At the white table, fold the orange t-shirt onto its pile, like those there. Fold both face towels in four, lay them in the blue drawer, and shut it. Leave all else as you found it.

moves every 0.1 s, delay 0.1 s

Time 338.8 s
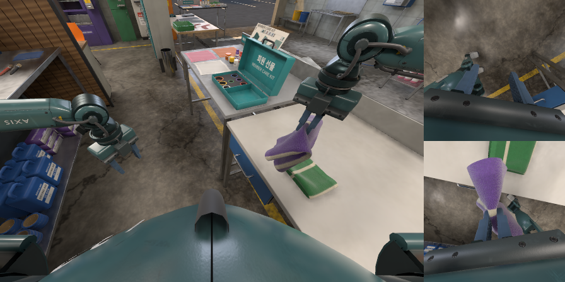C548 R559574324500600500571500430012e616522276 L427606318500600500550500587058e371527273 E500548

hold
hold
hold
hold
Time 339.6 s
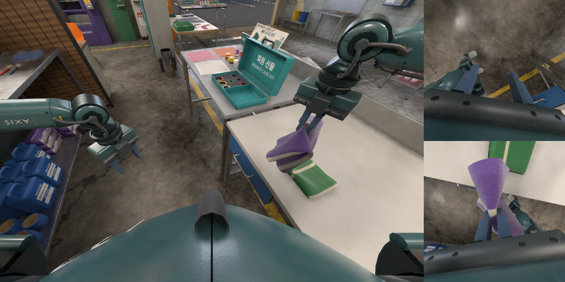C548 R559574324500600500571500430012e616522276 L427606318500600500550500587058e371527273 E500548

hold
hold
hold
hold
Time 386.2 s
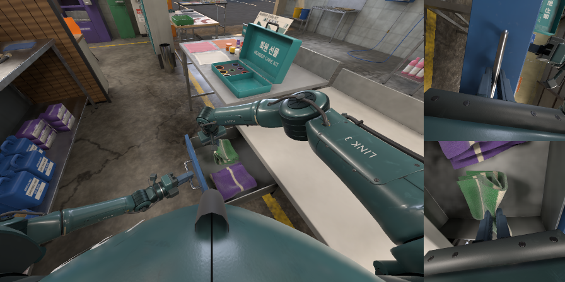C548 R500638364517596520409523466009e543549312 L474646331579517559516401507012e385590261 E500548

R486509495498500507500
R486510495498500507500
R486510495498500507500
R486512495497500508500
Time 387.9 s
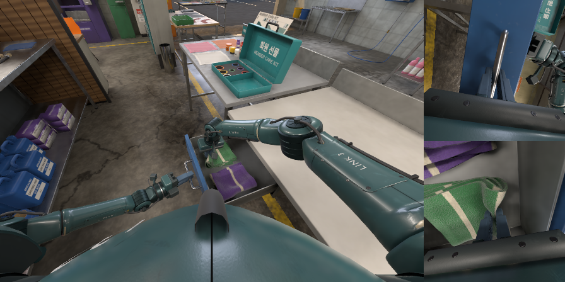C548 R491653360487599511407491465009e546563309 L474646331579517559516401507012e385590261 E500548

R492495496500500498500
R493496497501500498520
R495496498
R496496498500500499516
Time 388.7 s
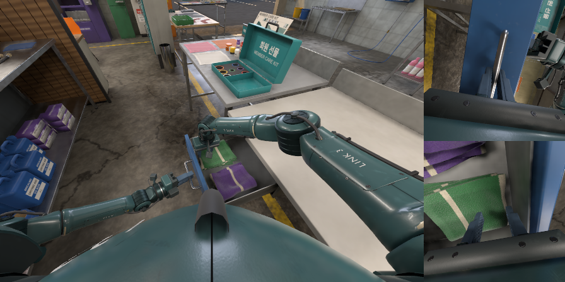C548 R487648359491599511407495464044e543560309 L474646331579517559516401507012e385590261 E500548

hold
hold
R501494500
R501488500500500500504
R502482500
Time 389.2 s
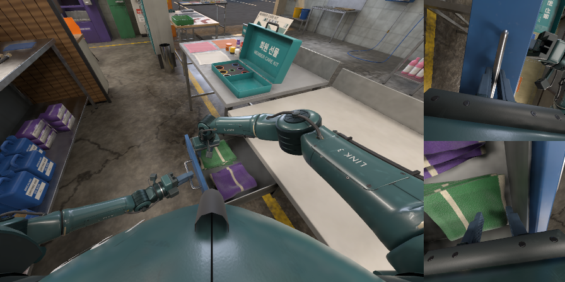C548 R487647359490599511407495465044e544559310 L474646331579517559516401507012e385590261 E500548

R503479499500500499500
R505476498500499498500
R506473497501498498504
R507473496501497499500
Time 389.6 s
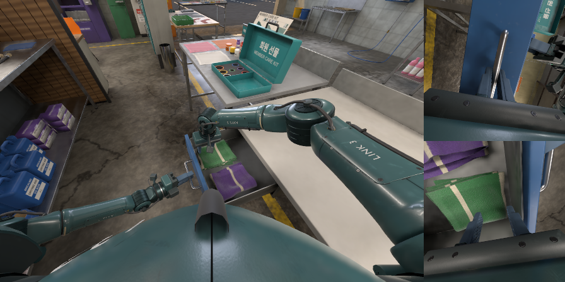C548 R489638358492599512407497464048e548552312 L474646331579517559516401507012e385590261 E500548

R508473495500496498500
R508476494500496498500
R508479494500497499503
R508483495500498499500
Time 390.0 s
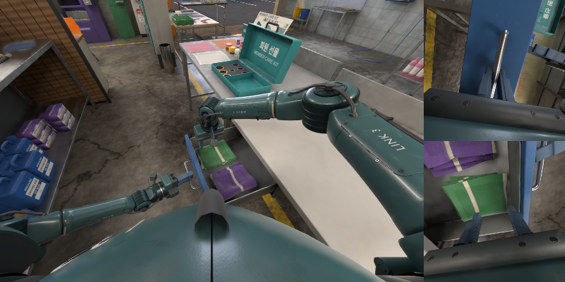C548 R491627356493599513409499459052e554544313 L474646331579516559516401507012e385590261 E500548

R506487496500498499500
R503494498
hold
R500500500
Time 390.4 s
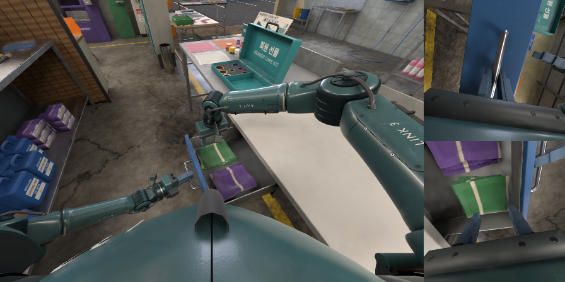C548 R494621355494599513410500457055e558540313 L474646331579516559516401507012e385590261 E500548

hold
R500499499
R503496498500498500500 L502500501
R507492496500496500504 L505500502
R510487493499495500500 L508500503
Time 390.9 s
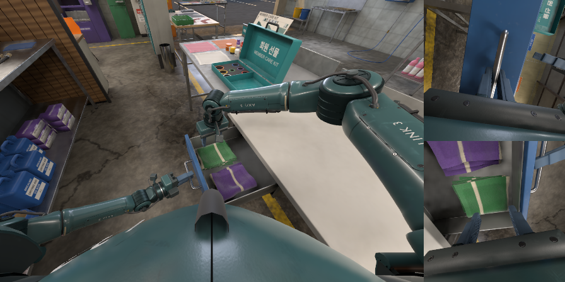C548 R495620354494599512411500455055e559539313 L474646331579517559516401507012e385590261 E500548

R513484491499494499507e514484498 L512500505
R517483490499492499500e517483497 L516500506
R519481489498491499503e522486495 L518500507
R520481489498491499500 L519500507
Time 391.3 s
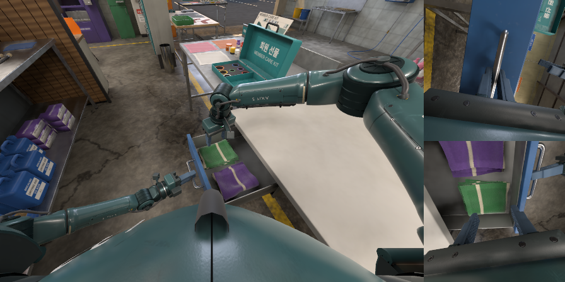C548 R501613350494599511416500446065e566534312 L477646333579517559516401507012e387591262 E500548

R520482488499491499503 L519500508
R520484488499491499500 L520500508
R521484488498491499503 L520500508
R521485488498491499500 L521500508
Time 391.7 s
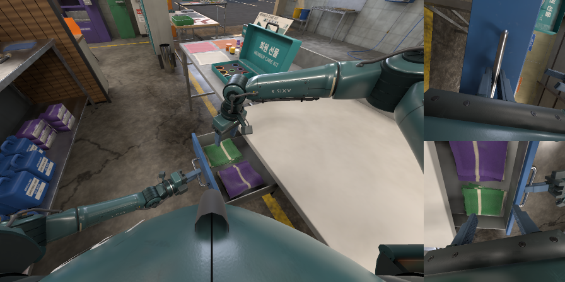C548 R509605345493599508424500435071e576529309 L483646335579517559516401507012e391594263 E500548

R522487488498491499503 L521500508
R523488488499491499500 L521500508
R523489488499491499504 L522500508
R524489489499491499500 L523500509
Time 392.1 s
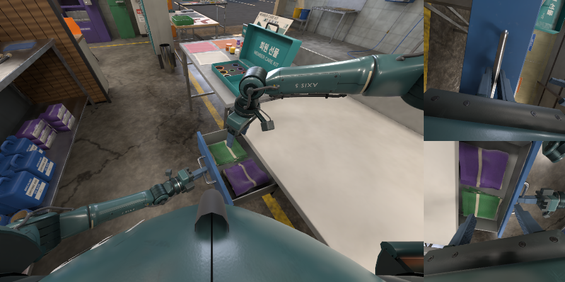C548 R519599339494600506434500425078e586526304 L490646338579517559516401507012e396597265 E500548

R524490489499491499503 L523500509
R525491488499491499500 L523500509
R526491488499491499504 L524500509
R527491488499491498500 L525500510
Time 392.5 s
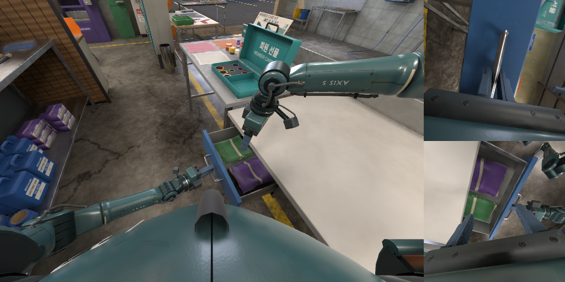C548 R528595335494600504443500418081e595524298 L497646340579517559516401507012e402599267 E500548

R526492488499491498503e519495483 L526500510
R526492488499491499500e519494481 L527500510
R526493487499490499504e520498480 L527500510
R525493487499490499500 L527500510
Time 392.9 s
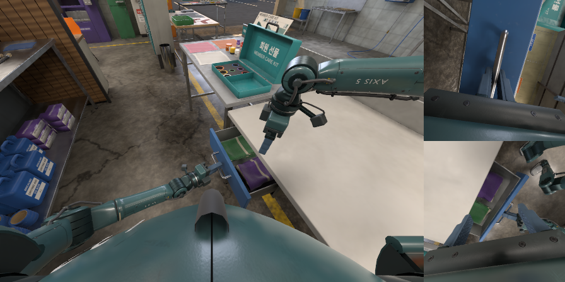C548 R541590329496600503457501410092e605522290 L507646344579516559516401507012e409602270 E500548

R524493487499491499506 L528500510
R524494487499491499500 L529500511
R524494487499490498505 L531500512
R524494487499490498500 L531500512
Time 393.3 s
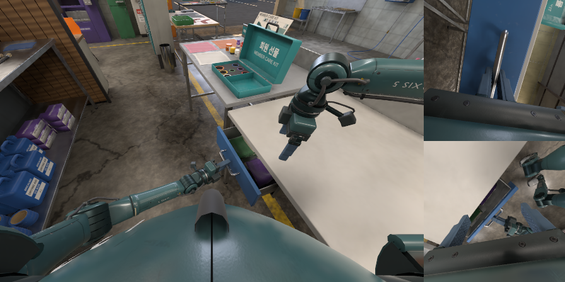C548 R551587323497600501471500404102e613523281 L517646348579516559516401506012e418603274 E500548

R524494487500490499504 L532500512
R522495488500491499500 L531500511
R519496490499492499503 L528500511
R515497492499493499500 L524500509
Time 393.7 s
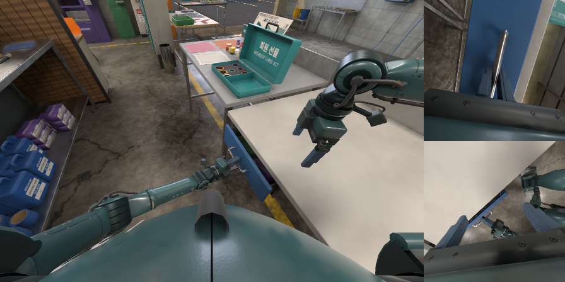C548 R561584317499600501485501401110e620525272 L528646352579516559516401506012e430603278 E500548

R512498493500495499500 L520500507
R507499497500497499500 L513500505
hold
hold
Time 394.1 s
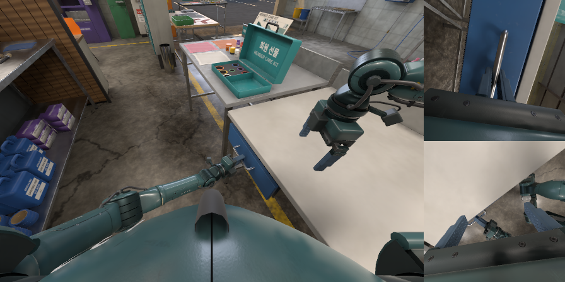C548 R565583314500600500491500400110e622526267 L533646354579516559516401507012e437602281 E500548

R500501500
L505500502
L507500503
L510500504
L512500505
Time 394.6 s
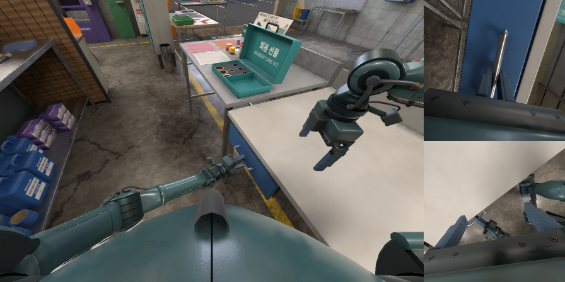C548 R565583314500600500491500400110e622526267 L534646354579516559516401507012e438601281 E500548

L512500505
L512500505
L511500504
L509500503
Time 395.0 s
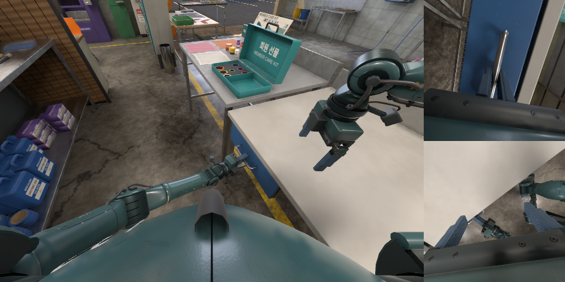C548 R565584314500600500491500400110e622526267 L537646355579516559515401507012e442600282 E500548

hold
hold
L505500502500500501510
L502500501500500501520
hold
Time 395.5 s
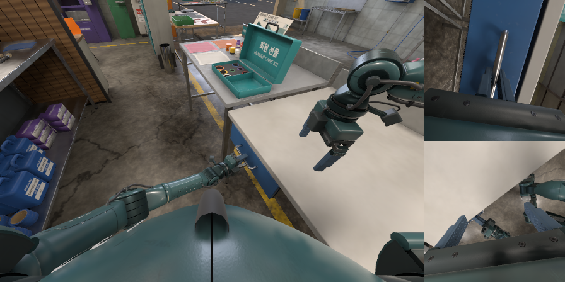C548 R564584314500600500491500400110e622526267 L537646355579517559516402507017e441600282 E500548

L499499500
hold
hold
L499501500
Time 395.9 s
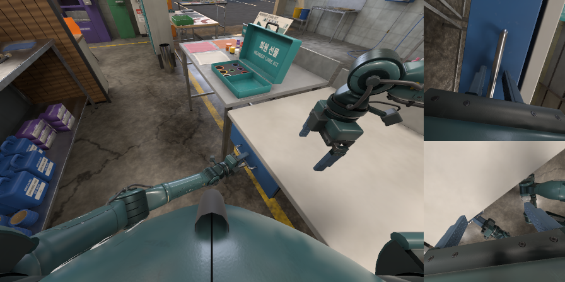C548 R564584314500600500491500400110e622526267 L537645355579517559516402507032e441600282 E500548

hold
L499500500500500500508
L498500499
L496500498500500500520
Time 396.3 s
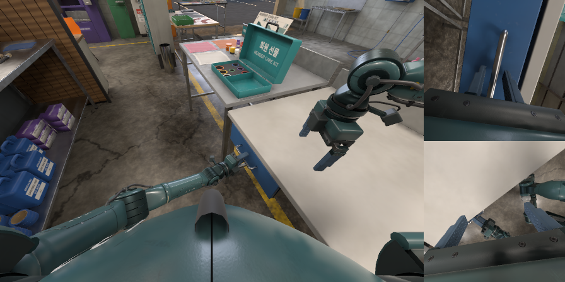C548 R564584314500600500491500400110e622526267 L537646355579517559516402507033e441600282 E500548

L492500497
L488498495500500500518
L482496489
L476495485500500500516
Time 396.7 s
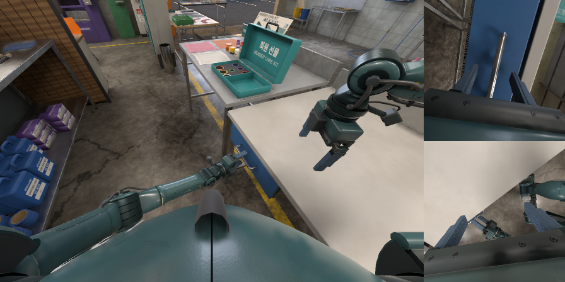C548 R564584314500600500491500400110e622526267 L532645353579517559517402507066e437602280 E500548

L473494484
L473493485500501501510
L473492487499502502500
L474491488498502504508
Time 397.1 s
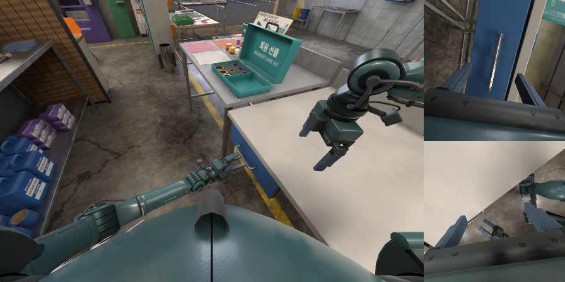C548 R564584314500600500491500400110e622526267 L521642346579519558518402507085e423605273 E500548

L474490488498501504500
L475490488498501504507
L475489489498502505500
L476487489498502504506
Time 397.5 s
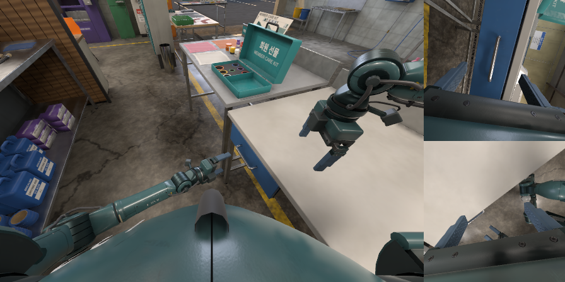C548 R564584314500600500491500400110e622526267 L509638341579526556525404510100e410604267 E500548

L477487490498501504500
L480488491498501504504
L484490493499501503500
L488493495499501502500e486491500
